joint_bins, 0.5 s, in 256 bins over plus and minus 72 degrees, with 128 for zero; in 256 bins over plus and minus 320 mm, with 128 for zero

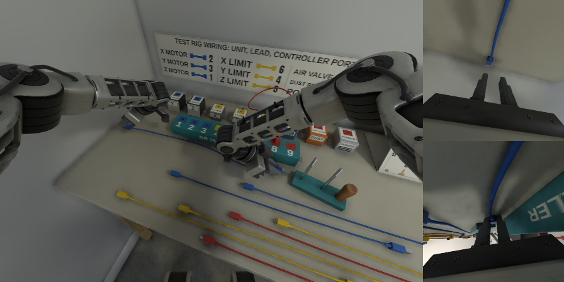R joints 88 7 -132 83 84 -97 -10, 417 -204 15, -3 -77 -64, 100 -3 0, 14. L joints 86 15 -123 52 63 -86 -55, 598 316 62, 17 75 -64, -98 22 0, 26. Torso joints 389. Base. Head 0 48. Camera 118 0 480, 67 0 -74, 0 -100 0

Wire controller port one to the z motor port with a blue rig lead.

131 129 130 132 129 126 131 0 128 128 128 129 128 128 128 60 128 128 128 128 128 128
